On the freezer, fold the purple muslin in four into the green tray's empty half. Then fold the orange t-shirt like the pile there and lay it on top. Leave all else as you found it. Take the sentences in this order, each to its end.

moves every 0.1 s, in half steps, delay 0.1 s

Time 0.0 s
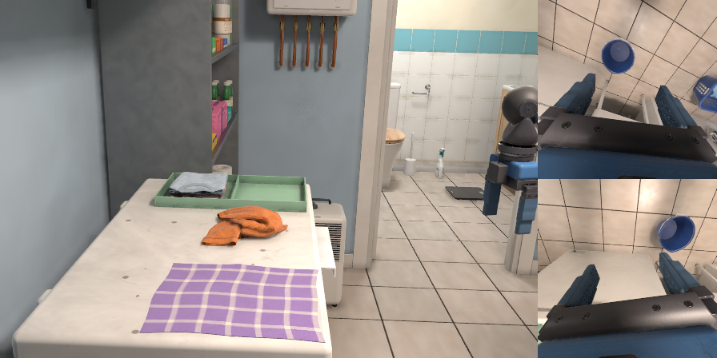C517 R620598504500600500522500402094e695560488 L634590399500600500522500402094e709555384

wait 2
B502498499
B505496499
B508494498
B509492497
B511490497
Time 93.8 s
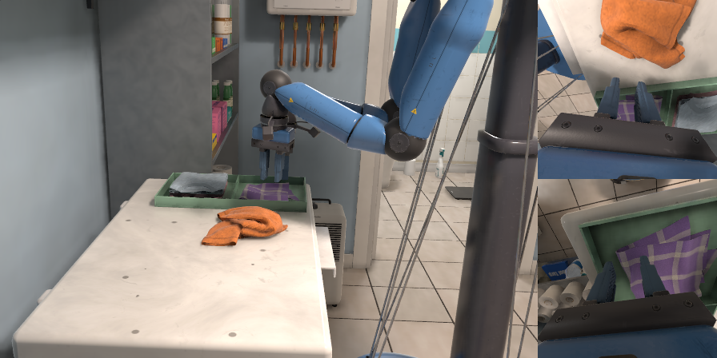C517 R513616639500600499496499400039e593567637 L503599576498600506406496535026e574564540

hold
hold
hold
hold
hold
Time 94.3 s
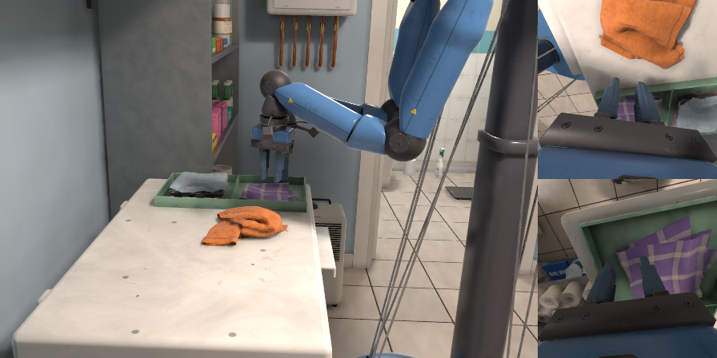C517 R513616638500600500496500400039e592567637 L503599576498600506406496535026e574564540

hold
R500508500500500500507
R501518498
R501522498
R500522497
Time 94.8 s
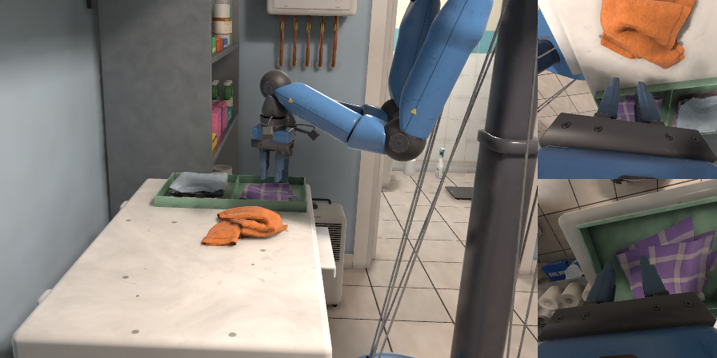C517 R513619638500600500496500400046e593567637 L503599576498600506406496535026e574564540

R500522497501500498500
R501520498
R501512498
hold
hold
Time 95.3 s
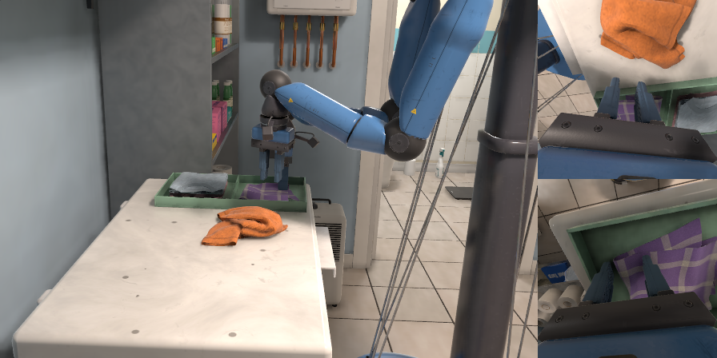C517 R513623638501600500496500400046e593567637 L503599576498600506406496535026e574564540

hold
hold
R500500500502500501484
hold
hold
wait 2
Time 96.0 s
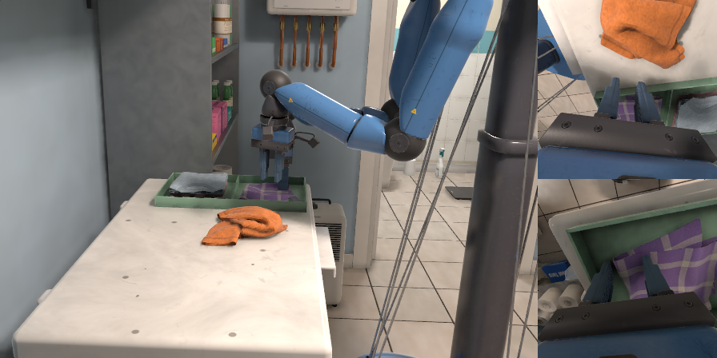C517 R513623638500600501496501400043e593567637 L503599576498600506406496535026e574564540

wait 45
R500500500500500500490
R500500500500500500490
R500500500500500500490
hold
R501498498500500500493
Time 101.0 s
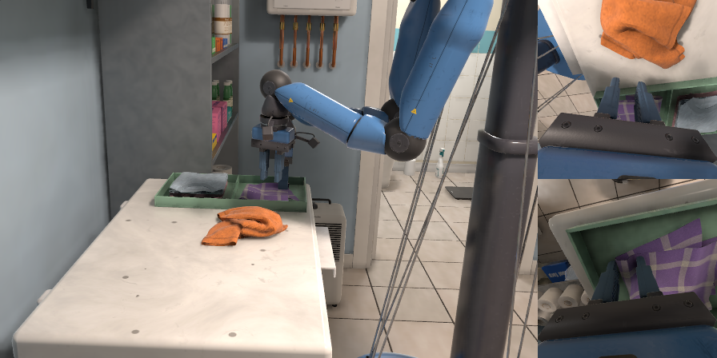C517 R513624638500600501496501400023e593567637 L503599576498600506406496535026e574564540

hold
R500500500
R500500500500500500495
hold
hold
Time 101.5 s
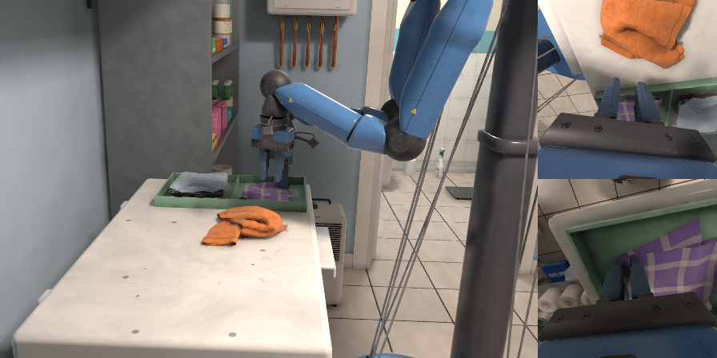C517 R513623637500600501496501400016e593567637 L503599576498600506406496535026e574564540

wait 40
R500500500500500500492
R500500500500500500492
R500500500500500500492
hold
R502498501500500500495
hold
R500500500
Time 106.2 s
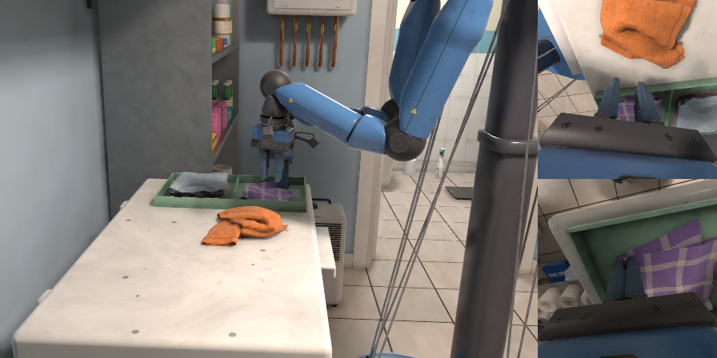C517 R513623638500600501496501400005e593567637 L503599576498600506406496535026e574564540

hold
hold
hold
hold
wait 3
R496482502494492500500
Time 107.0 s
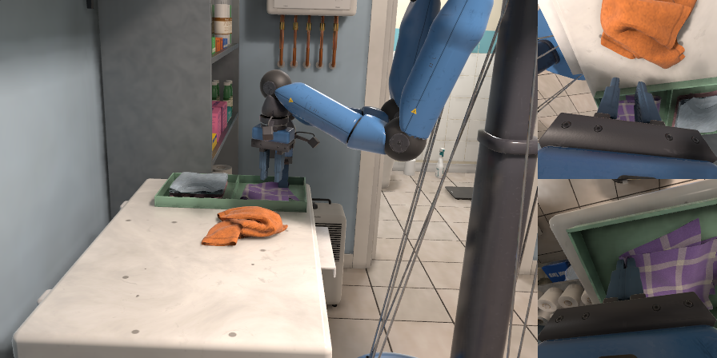C517 R513623638500600501496501400003e593567637 L503599576498600506406496535026e574564540

R492462506492484501500
R489454506492482501500
R488454508493482502500 L502500501500498500513
R485462508493480502500 L503500505499488502500
R482472508494478500500 L504500511499478502500
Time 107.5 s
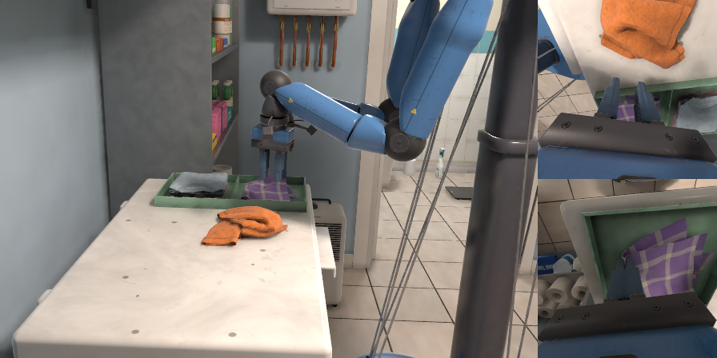C517 R510613639499600494511494401003e589567638 L503599576497600506406496533026e575564540

R481476507496476502500 L504500514499474502500
R481478510495476503500 L502500515497474503500
R481478510495478503500 L504502514497474503500
R479478509495478503500 L504502514497474503500
R481476510496478502500 L504500514497474503500
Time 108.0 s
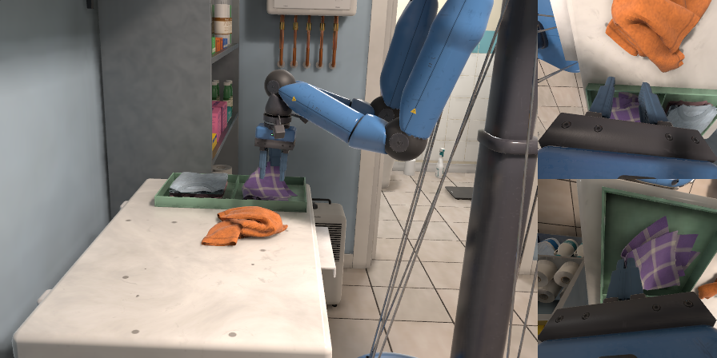C517 R505607642499599489532490406003e583565639 L504600580494600503401494509039e575564542

R481478510496478502500 L505500515499474502500
R478484510495476503500 L504502522500474500500
R475490513493474505500 L506504529500472500500
R473492516492472506500 L507504535503472500500
R473492516493472505500 L507502535503472500500
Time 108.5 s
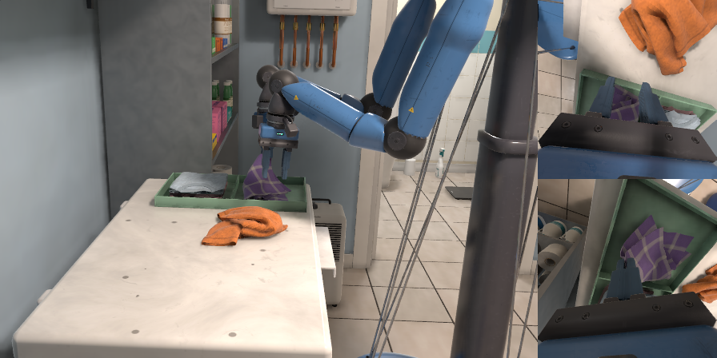C517 R499602645499599483554486417003e575563642 L506600586493600500402493483039e575563544

R473492516495474506500 L505502534503472500500
R474492515495474506500 L506504532503472500500
R474492515492474506500 L508506533503472500500
R476492516493474505500 L508504533503472500500
R478498516495478506500 L506504532503472497500
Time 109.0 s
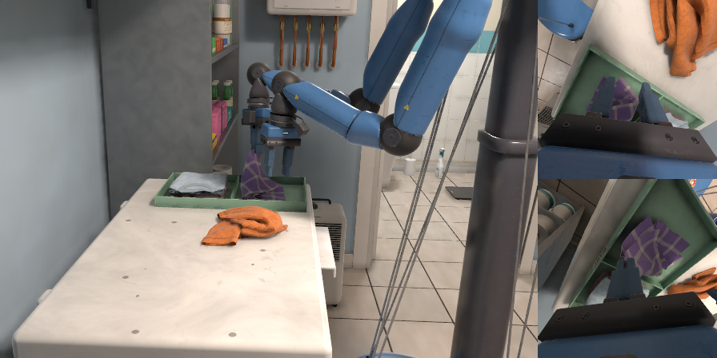C517 R492601649499597477572485432003e569561645 L507602594493600501409494460039e574562547

R483502514495480506500 L506506532504474495500
R484504515495482506500 L509506532507474495500
R483504514495484506500 L509504532507474495500
R485506514495484506500 L508506531507474495500
R484506515495482506500 L508506531507472495500
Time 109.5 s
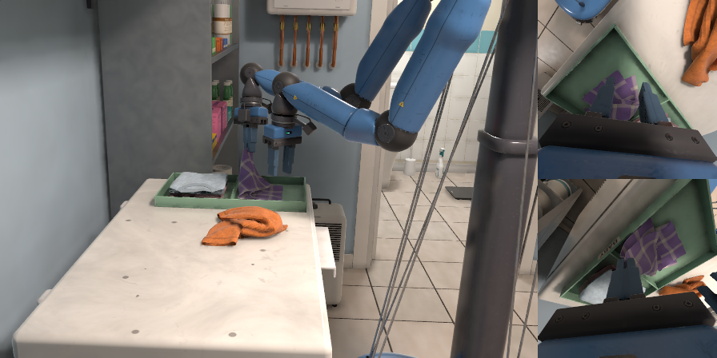C517 R487601653499596471585486449003e563558649 L510603604496600503424500435039e572561552

R484504515495482506500 L508506531507472495500
R484504515495482506500 L506506532507474495500
R484504515495482506500 L508506531507474495500
R485506514496484505500 L508506531507474495500
R491502508 L508508528507474495500
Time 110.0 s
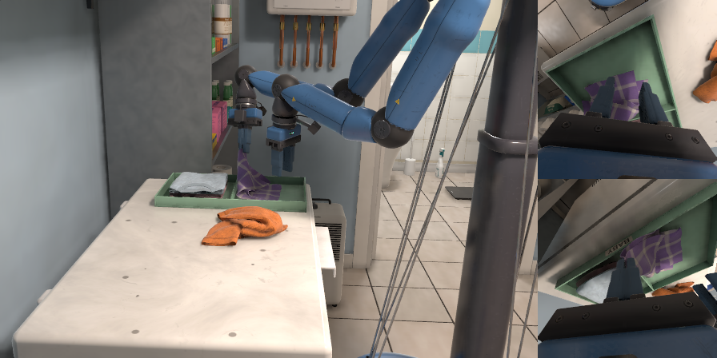C517 R482603658499594466593488465003e558554652 L512605612499600509443507418039e571559555

L507508522504472495500
L506508518503472497500
L506510518503474497500
L506510521501474496500
L506510521501474496500
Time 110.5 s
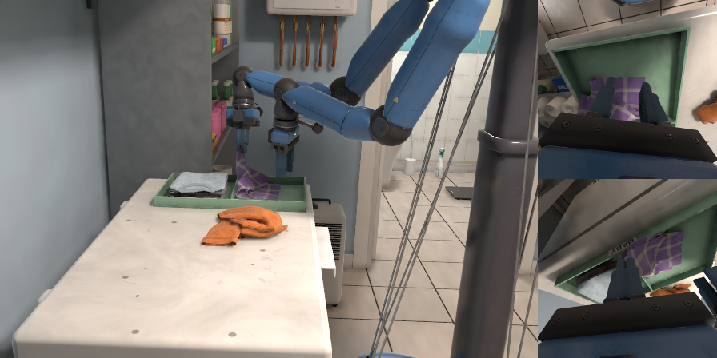C517 R481603658499594466594489467003e557554652 L513608619501599512467512406039e570559557

L506510521501474498500
L506510521501472498500
L504508520503472497500
L504508517503476497500
L504504511501486498500
